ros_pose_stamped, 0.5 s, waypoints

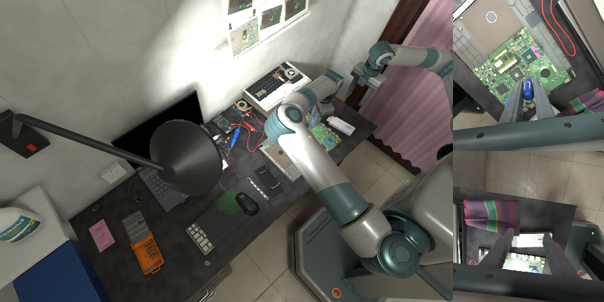R 497 -348 147, 0 0 -100, -100 1 0, 60. L 548 -132 115, 0 1 -100, 86 -51 0, 19. Base. Camera 252 577 1131, 39 -27 -88, -65 -76 -5
right_pose: {position: {x: 0.4966, y: -0.3475, z: 0.1475}, orientation: {x: 0.703, y: -0.711, z: 0.000, w: 0.001}}
right_gripper: {position: 0.0601}
left_pose: {position: {x: 0.5479, y: -0.1323, z: 0.1150}, orientation: {x: -0.868, y: -0.496, z: -0.003, w: 0.002}}
left_gripper: {position: 0.0191}
base: {forward: 0.0000, left: 0.0000, turn_left: 0.000}

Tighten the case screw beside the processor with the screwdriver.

right_pose: {position: {x: 0.4969, y: -0.3474, z: 0.1473}, orientation: {x: 0.703, y: -0.711, z: 0.000, w: 0.001}}
left_pose: {position: {x: 0.5501, y: -0.1340, z: 0.1129}, orientation: {x: -0.998, y: 0.061, z: 0.001, w: -0.001}}
left_gripper: {position: 0.0000}
